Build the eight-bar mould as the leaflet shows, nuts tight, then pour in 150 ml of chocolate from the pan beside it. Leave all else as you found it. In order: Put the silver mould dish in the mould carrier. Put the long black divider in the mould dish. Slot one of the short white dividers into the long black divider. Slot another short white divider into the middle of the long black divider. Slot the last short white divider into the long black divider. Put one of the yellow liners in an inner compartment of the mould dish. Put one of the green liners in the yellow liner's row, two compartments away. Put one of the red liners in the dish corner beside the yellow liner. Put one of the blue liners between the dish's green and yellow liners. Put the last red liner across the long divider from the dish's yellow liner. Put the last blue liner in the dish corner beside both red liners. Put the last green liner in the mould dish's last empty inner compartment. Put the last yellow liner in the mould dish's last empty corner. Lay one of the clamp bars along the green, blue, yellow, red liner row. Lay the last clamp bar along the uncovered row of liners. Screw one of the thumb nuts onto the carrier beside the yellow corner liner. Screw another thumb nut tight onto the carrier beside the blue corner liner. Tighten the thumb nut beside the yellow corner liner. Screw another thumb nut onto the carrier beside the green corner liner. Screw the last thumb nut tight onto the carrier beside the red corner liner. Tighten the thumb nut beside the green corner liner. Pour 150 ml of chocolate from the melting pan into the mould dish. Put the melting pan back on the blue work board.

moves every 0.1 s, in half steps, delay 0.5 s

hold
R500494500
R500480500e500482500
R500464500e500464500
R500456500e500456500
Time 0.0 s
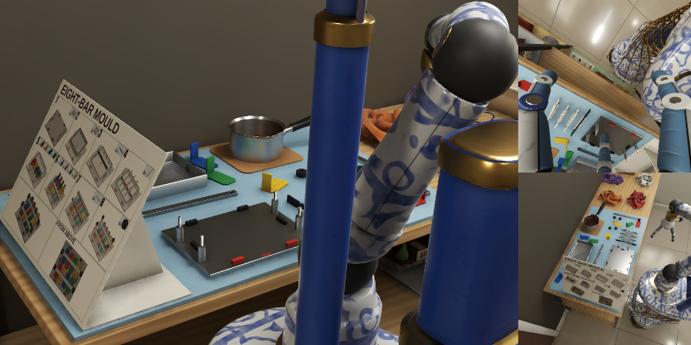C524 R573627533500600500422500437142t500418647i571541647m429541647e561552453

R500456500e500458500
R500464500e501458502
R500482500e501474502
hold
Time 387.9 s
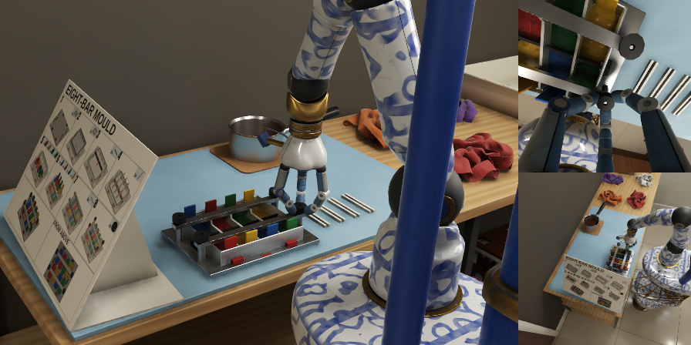C524 R523656560501600500592499539019t500483646i518508647m487509645e535538501

Ri465484477m519479482
hold
R498498505500504500500
R498498505500528500500
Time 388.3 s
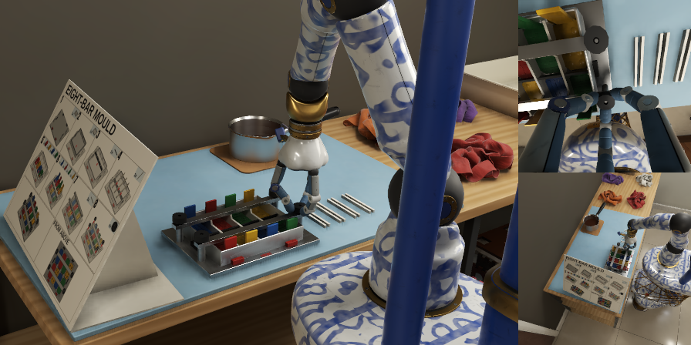C524 R522656560501600500599499483018t500483646i520506647m489508645e527541497

R497498504501550502500t501525486i465485477m519478482
R499498503501538502500
R500498504500516500500
Rt501525485i463486476m518478482
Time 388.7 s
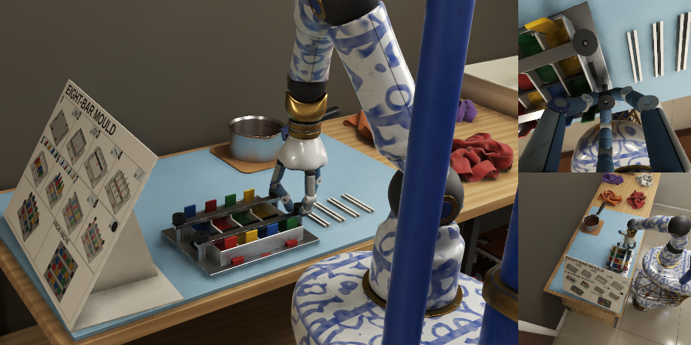C524 R522656560501600500598499479018t500483646i520506647m489508645e527542497

hold
R500498504500506500500t501525485i463487476
R500498504500530500500t501525485m518478482
R500498504501552502500t502525485
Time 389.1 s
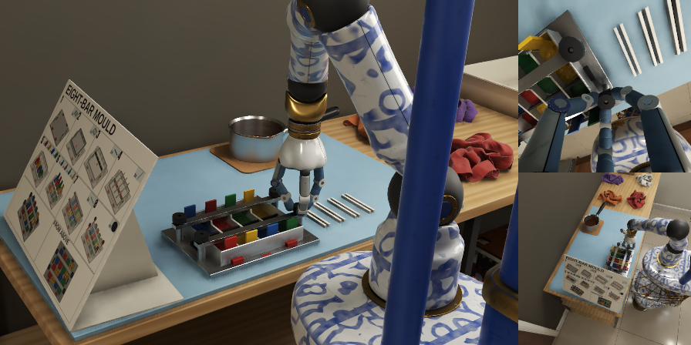C524 R522656560501600500590500456018t500483646i521506647m489508645e523544495

R502498503501538502500t502525485m518478482
R502498503500516500500t502525485i462488475
Rt502525485
Rt502525485
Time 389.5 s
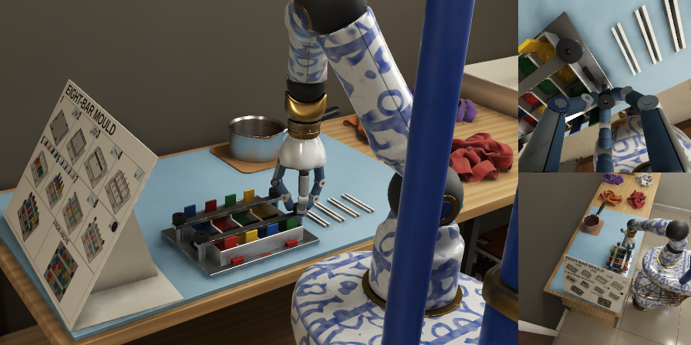C524 R522656560501600500587499451018t500483646i520506647m489507645e521545494

Rt501519490i471488484m516485488
Rt500507497i489497496m505494497
R502496503t500499500i500501500m499500500
Rt500499500i501501500m499500500
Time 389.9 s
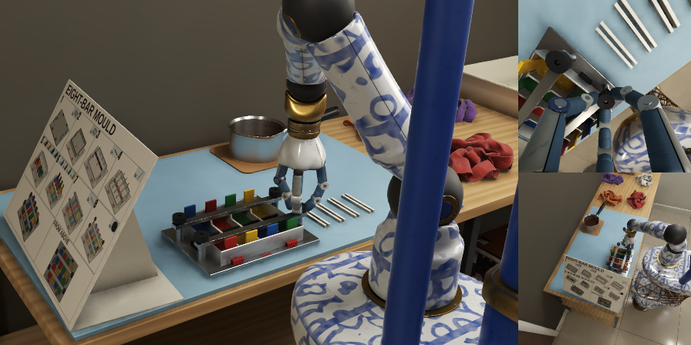C524 R522656560501600500575499434018t500483646i521506647m489507645e518547493

Rt500498500m498500500
Rt500499499i501501499m498500499
Rt500495499i503503499m494502499
Rt500492500i503505500m490504500
R500498500t500494500i501505500
R500492500i500504500m494503501
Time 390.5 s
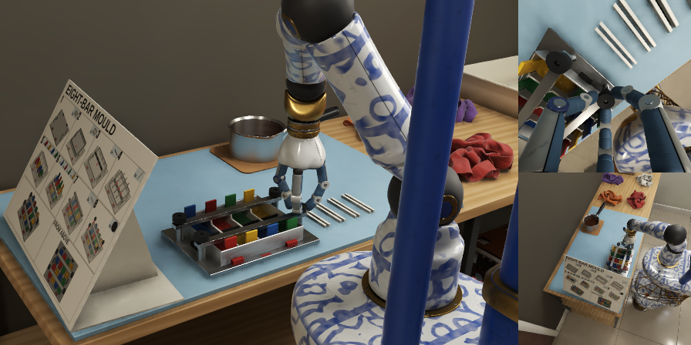C524 R522655560501600500574500433024t500480647i523507648m487509646e518547493

R502484499i499503500m498501501
R502478499
R500476500
R500484500
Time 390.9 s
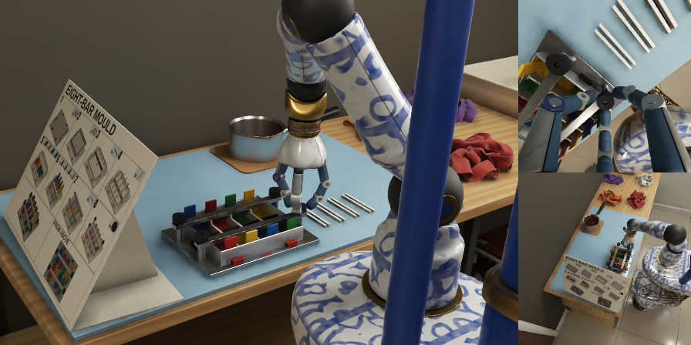C524 R522655560501600500574500433034t500474646i525510647m480512645e518547493

R500494500
hold
hold
R498480513500496500500t500497500i503502500m497502500
